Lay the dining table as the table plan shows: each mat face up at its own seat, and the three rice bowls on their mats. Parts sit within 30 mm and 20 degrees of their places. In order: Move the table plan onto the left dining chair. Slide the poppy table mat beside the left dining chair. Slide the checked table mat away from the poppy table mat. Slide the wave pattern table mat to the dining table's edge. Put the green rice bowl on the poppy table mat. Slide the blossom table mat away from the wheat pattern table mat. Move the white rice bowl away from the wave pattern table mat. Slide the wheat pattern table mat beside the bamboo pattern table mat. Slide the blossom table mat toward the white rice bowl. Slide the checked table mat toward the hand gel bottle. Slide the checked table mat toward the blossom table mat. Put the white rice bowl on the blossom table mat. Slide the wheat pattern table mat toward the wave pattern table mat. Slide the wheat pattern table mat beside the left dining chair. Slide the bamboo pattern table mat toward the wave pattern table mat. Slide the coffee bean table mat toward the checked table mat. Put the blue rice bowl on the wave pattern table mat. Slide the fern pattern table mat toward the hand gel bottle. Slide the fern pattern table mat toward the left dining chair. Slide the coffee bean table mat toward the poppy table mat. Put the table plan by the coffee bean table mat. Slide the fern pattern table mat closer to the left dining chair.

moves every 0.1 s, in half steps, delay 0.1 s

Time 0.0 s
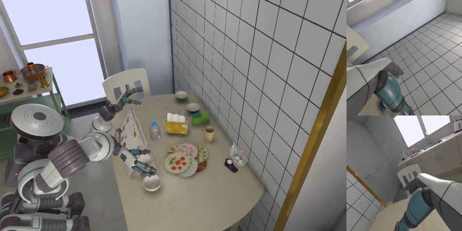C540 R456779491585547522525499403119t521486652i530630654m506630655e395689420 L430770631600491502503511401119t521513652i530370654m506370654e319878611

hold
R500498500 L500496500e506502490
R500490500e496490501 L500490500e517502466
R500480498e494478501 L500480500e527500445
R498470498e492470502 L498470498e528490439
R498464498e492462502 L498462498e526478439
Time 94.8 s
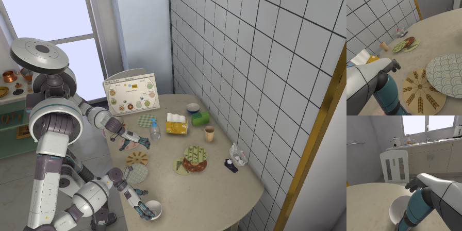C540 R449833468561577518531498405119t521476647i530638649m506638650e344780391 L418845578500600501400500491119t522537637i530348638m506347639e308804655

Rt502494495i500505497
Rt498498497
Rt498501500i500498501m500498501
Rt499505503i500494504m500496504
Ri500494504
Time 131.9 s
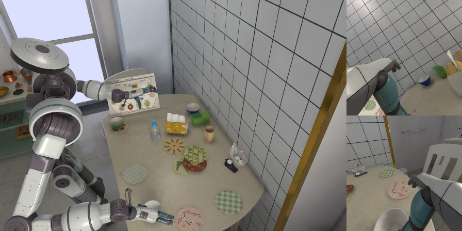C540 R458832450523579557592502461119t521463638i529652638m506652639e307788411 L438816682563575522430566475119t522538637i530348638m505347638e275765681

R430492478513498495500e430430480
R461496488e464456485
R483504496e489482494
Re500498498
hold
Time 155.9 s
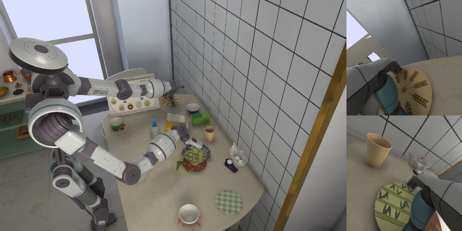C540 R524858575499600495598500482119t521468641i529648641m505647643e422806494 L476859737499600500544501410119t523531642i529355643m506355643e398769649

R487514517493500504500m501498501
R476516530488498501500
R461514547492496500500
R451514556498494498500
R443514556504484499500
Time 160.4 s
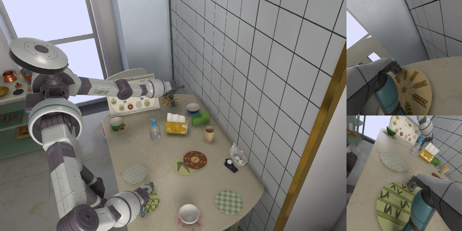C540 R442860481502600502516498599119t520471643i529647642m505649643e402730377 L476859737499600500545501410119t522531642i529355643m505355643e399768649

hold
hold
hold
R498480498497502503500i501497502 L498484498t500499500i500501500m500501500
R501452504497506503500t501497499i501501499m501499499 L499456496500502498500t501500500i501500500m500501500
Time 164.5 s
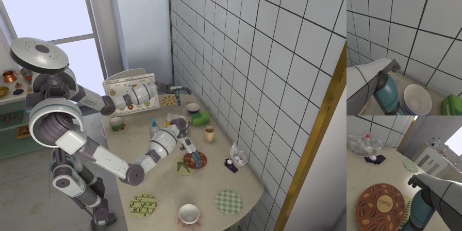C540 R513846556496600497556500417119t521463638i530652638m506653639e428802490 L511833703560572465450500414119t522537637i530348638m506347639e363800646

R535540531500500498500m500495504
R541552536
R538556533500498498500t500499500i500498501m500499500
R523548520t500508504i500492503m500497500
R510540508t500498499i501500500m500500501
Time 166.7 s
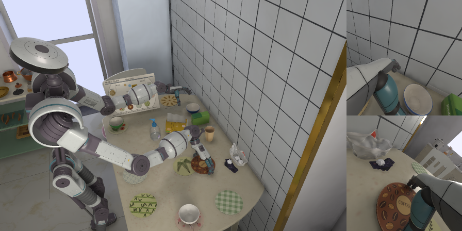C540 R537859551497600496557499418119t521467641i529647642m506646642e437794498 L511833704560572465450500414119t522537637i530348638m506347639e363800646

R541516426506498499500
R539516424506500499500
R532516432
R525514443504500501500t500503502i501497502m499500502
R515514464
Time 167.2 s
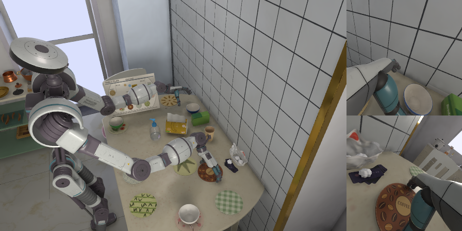C540 R547859535500600497557498418119t522467640i529645642m507646642e439793489 L511833703560572465450500414119t522537637i530348638m506347639e363800646

hold
hold
R500516492
Lt500498502i500501502m500502502
L505498497t500494504i500505504m500505504
Rt500504502i499498501m500500501 L505496495i500506504m500505504
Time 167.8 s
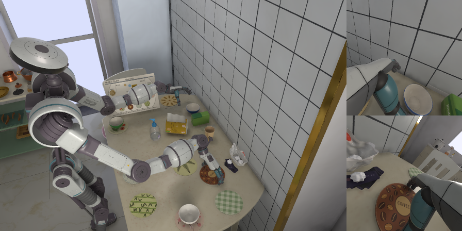C540 R548858533501600497557497418119t522467641i530645643m507645643e439793488 L511833704560572465450500414119t522536639i529348639m506349640e363800646

Li500505504m500505504
hold
Ri500497502m500500502
Lt500499500
hold
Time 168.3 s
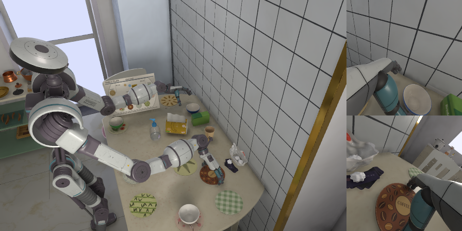C540 R548858532501600497557497418119t522468642i530646643m507645643e439793488 L511833703560572465450500414119t522531642i529354644m506354645e363800646

Rt500504502i499496502m500499502 Lt500499500
L506500499i500503501m500501500
L507500496i501500500m500499500
hold
hold
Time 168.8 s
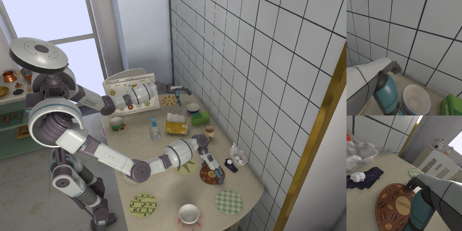C540 R548858532501600497557497418119t522468642i529645644m507645644e439793488 L512833703560572465450500414119t522529642i530355644m506354645e363800646

hold
Rt500504502 L515516486t500497503i500504503m500505503
L531532475t500493505i500506504m500506504
L544546466t500490506i500506504m500506504
L546550467t500495503i500506504m500506504
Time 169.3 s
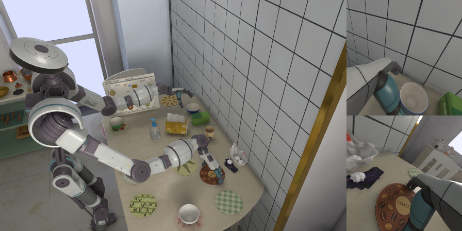C540 R548858532501600497557497418119t522469642i529645644m507645644e439793488 L516838699560572464449500414119t522523647i530360647m506359649e368800643

L543548472t500500499i500505503m500505503
L536544478t500501499
Ri501496502m499499502 L529534483t499500500
L525528484t500497502
L515518493t500499500i500502501m500502500
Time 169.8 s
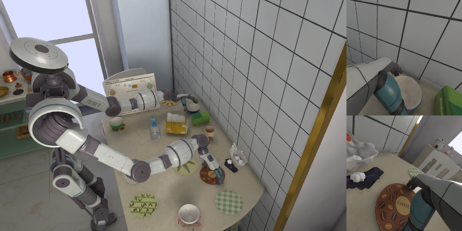C540 R548858532501600497557497418119t522469642i530645644m507645644e439793488 L525848693560572464449500414119t521521648i530365650m506364652e376797639

Lt500491503i500508503m500504501
Rm499499501 L502502500t500499501i499500500m499500500
Lt500495502i500502501m500501501
Lt500503499i500498500m500500501
Ri500496501 Lt500499501i500503502m500504502
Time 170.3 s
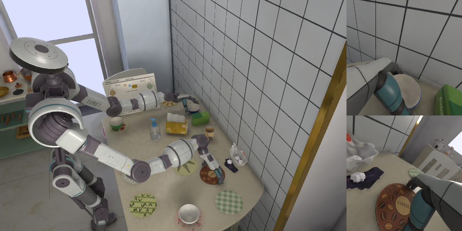C540 R548858532501600497557497418119t522469642i530645644m506645644e439793488 L525848693560572465449500414119t521516650i530368652m506367653e377797638

Lt500497503i500506503m500507502
Lt500492504i500510502m500510501
Lt500490503i500502501m500511501
Lt500489501i500496499m500505500
Rm500499501 Lt500498501i500506501m500503500
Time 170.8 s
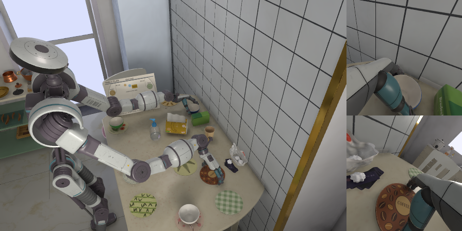C540 R548858532501600497557497418119t522469642i530644644m506645644e439793488 L525848693560572465450500414114t521508653i530371654m506376654e377797638

Lt500494502i500513502m500506500
Ri499497502 Lt500486503i500515502m500509500
Lt500480504i500510501
Li500508501
Lt499483503m500509500
hold
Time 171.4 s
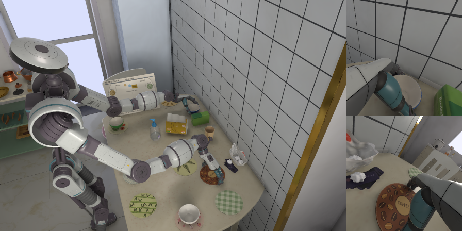C540 R548858532501600497557497418119t522469642i529645644m506645644e439793488 L525848693560572465449500414110t522508653i530379655m506377654e377797638

Lm500509501
hold
L502498500
L502476500
L503448497
Ri501496501 L500418490502502502500
L496402480502504502500e478506511
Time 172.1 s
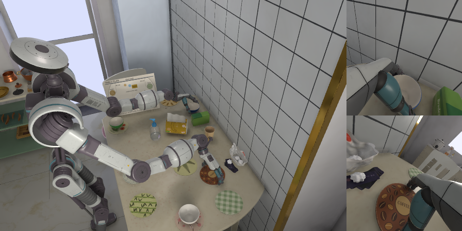C540 R548858533501600497557497418119t522469642i529645644m506645644e439793488 L525841693560572465450500414110t521508653i530379655m506377654e375798638

L492394471500506502500
L488396462500508502500
Ri500497502m499499501 L483402450500510502500
L481408441500512502500
L476418427500514502500
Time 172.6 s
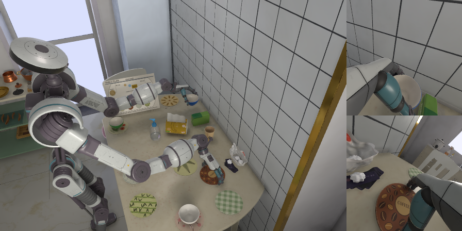C540 R548858532501600497557497418119t522469642i530645644m506645644e439793488 L521815683557573463445501417110t521508653i530379655m506377654e370800640

L471430416500514502500
L467444407500516502500
L467452403498516502500
L464462399498516502500
L463470397500516502500
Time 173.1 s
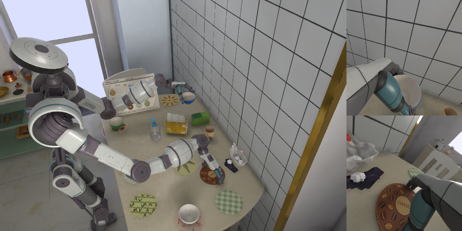C540 R548858532501600497557497418119t522469642i530645644m506645644e439793488 L512798661552574457436501423110t521508653i530379655m506377654e363805637

L460482394500518502500e469520488
L460490392498518502500t501485503m500510500e468520486
L460500392498518502500
L460506392498518500500
L458510392498518500500
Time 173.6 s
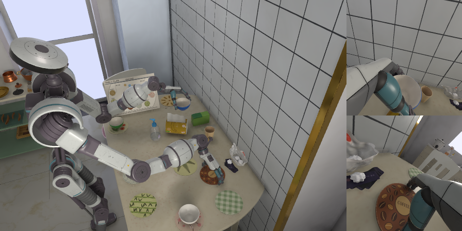C540 R548858532501600497557497418119t522469642i530645644m506645644e439793488 L501795634545575451426501433110t521509653i530379655m506377654e355811632

L458512392498516502500
L457514395498516502500
L455516395498516502500
L448522401498516500500
L442526404498516500500
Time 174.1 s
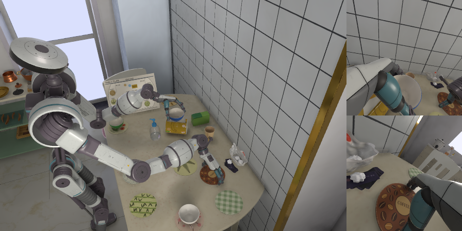C540 R548858532501600497557497418119t522469642i530645644m506645644e439793488 L489798607538575445418500443110t521509653i530379655m506377654e345817624

L436534412498516500500
L433538416498514500500
L430542421498514500500
L430540421498514500500
L430540423498512500500
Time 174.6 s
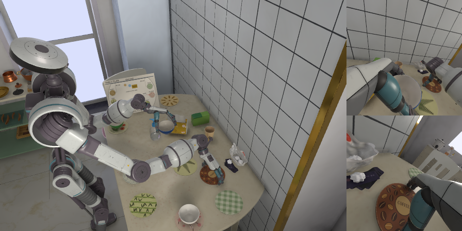C540 R548858532501600497557497418119t522469642i530645644m506645644e439793488 L471806585531574441411501454110t521509653i530379655m506377654e327822617

L430542421498512500500
L428542422498514500500
L428540424498514502500
Ri499496502m500499502 L428540426498512502500
L427542426498510500500e420496481
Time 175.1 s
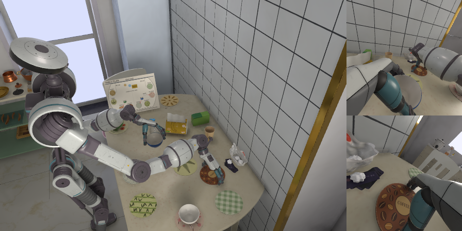C540 R548858532501600497557497418119t522469642i529645644m506645644e439793488 L452816565525574437407500464110t521509653i530379655m506377654e308824610

L423544427498510500500
Rt501503501 L422546431498510500500
Rm500499501 L422546433498508500500
L422548435498508500500
Rt500503501 L428556440498506500500
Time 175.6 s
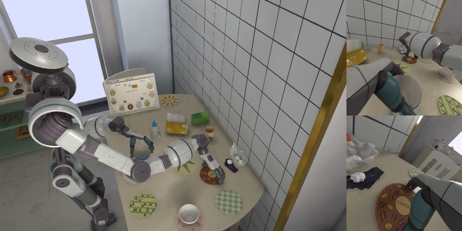C540 R548858532501600497557497418119t522469642i529645644m506645644e439793488 L431828547520573434404500471110t521509653i530379655m506377654e285821604

L438564450498506500500
L457568464
L477566480
L492556492
L499542496
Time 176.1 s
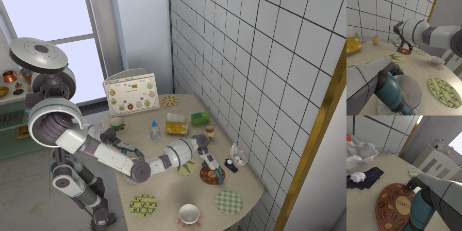C540 R548858532501600497557497418119t522470642i529645644m506645644e439793488 L419844537518572433403500474110t521509653i530379655m506378654e274817601

L502524500
hold
hold
Lt497484503m500509501
R498514492t499502501i500497501 Lt498488502i499506501m500507501
R498488492t500501500i500499500m500499500 Lt499496501i500502500m500502500
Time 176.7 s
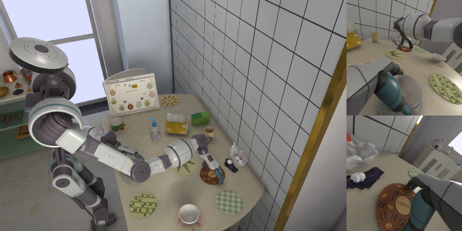C540 R548858532501600497557497418119t522470642i529645644m506645644e439793487 L419847537518572433403500474110t523509653i530379655m506378654e274817601

R492456493t500499500i500501500m499500500 L502504500t500501500i500500501m500500499
R464430504505498497500i500501499m500501499 L500502500i500499500m500499500
R426426518505492493500t500495497i500505496m500505496e464530438 L498500498t499499500
R393452523505490493500t499494495i500507494m500508494e447542434 L498500498t499499500i500499500m500499500
R379470528503488495500e441542443 L498494500t499501499i500497500m500497500
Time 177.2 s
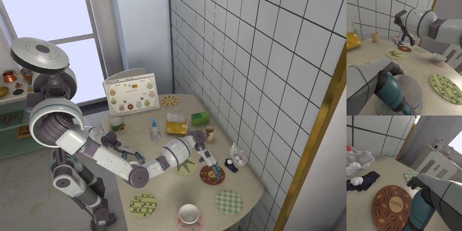C540 R538845534504600500560497420119t522466640i529648641m506648642e432799476 L419848537517572433403500474114t524511653i530376654m506376654e274817601

R375492529502488500500e438540458 L498472511t499506497i500492498m500492499
R378502531501490504500e442536470 L497444523t498510496i500490497m500490498
R388508529500490508500e451530480 L502414538t498511495i500489495m500489496
R397510527498490511500i501500500e461524488 L511400551500496500500t498511494i500490494m500490494
R415510523498492511500e470518494 L531400565500490500500t497510494i500488492m500490493
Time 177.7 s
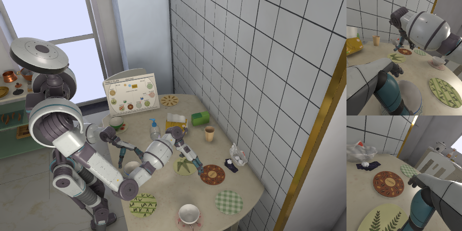C540 R508843541505600502567499426119t521463637i529652638m506653638e419807468 L419834543518572433404500474119t522522648i530364650m506363651e275817605

R432512519498494511500 L549412575500486502500t499509494i499491493m500491493
R461510510 L565426584500482502500t501505497
L573436589500480500500t501501498i500498498m500497498
R498504500 L572444595500476500500
L569448600502474500500
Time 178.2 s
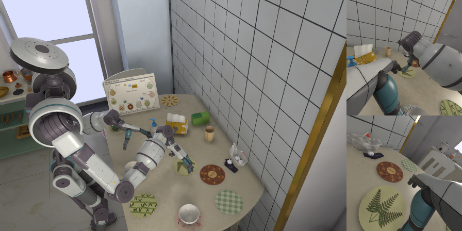C540 R497844544500600501570501428119t521463637i530652638m506653638e415809467 L433813564527572436408500460119t521530642i530353642m506353643e292822608

R498502498500500502500 L563452603502472502500t500502499
L560456606502470502500e568508512
L555460611502468500500e562506513
L550464616502468500500e555504510
L533472622502466502500e541502508
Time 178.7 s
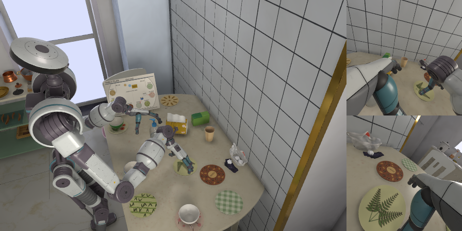C540 R497844544499600502570502428119t521463637i530652638m506653638e415810467 L449801592542573446422499438119t521531641i530353642m506353643e309824611

L515474626502464502500
L495484626502464502500
L481492627502464500500
L470494627502462500500
L464498627502462502500e482498502
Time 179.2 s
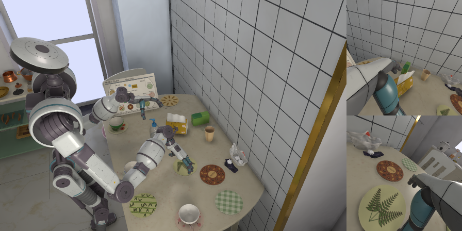C540 R497844544499600502570502428119t521463637i530652638m506653638e415809467 L451796625556573461444499417119t521531641i530353642m506353643e310823613

L457500624502462502500e479498505
L449502622504464501500
L440508618502464502500
L436508612502464502500
R500500500 L438510602502468502500e474498493
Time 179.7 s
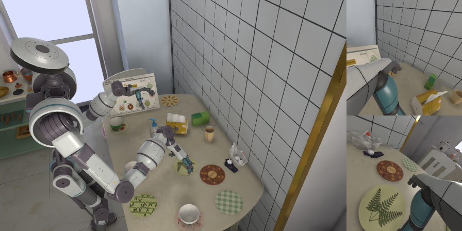C540 R497844544499600502570502428119t521463637i530652638m506653638e415809467 L439796657565574481473499404119t521531641i530353642m506353643e305823613

L444510590502472502500e477498499
L454508578502476502500e484498500
L464506561502480502500e493498497
L479504535502488502500
hold
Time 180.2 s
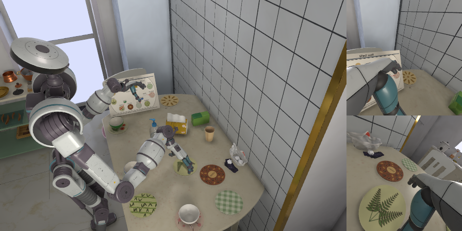C540 R497844544499600502570502428119t521463637i530652638m506653638e415809467 L427797678567574496494500400119t521531641i530353642m506353643e301822613

hold
hold
hold
hold
R500500500 L498500500
hold
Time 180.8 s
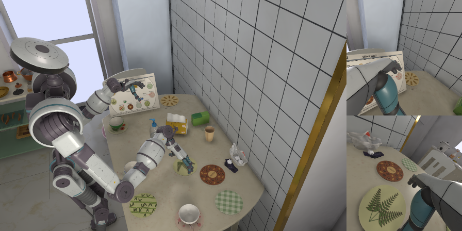C540 R497844544499600502570502428119t521463637i530652638m506653638e415809467 L426797678567574497495500400119t521531641i530353642m506353643e301822613

R500498500 L498500500
hold
hold
hold
R516526515498498498500t500503503i500496503m500497503
R529550529495498497500t500505504i500495504m500496504
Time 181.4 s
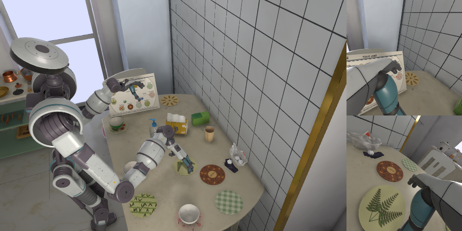C540 R497844544499600501570502428119t521463637i530652638m506653638e416809468 L426797678567574497495500400119t521531641i530353642m506353643e301822613

R532564534495500497500m500495504
R527560531497500497500
R516550519t500499500i500498501m500499500e502500520
R506540507t500508504i499492503m500496501
R502522500t500499499i500500501m500500501
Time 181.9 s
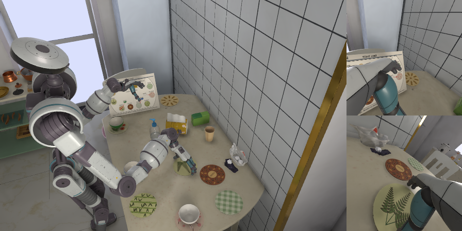C540 R503859551500600498570498429119t522468641i530646642m506647642e417809476 L426797679567574497495500400119t521531641i530353642m506353643e301822613

R498514500t500501500i500500501
Rm500500501
Rt500504502i500495502m500497502
Rm500496502
hold
